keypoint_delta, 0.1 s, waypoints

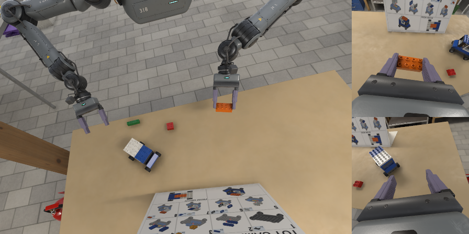R -454 646 330, 30 57 -76, -93 0 -37, 80. L 98 623 373, -12 59 -80, -99 0 15, 62. Camera 785, -14 87 47, 99 15 0

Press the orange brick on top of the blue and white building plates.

R499499499502501502502501500 L415491467488500511466500498
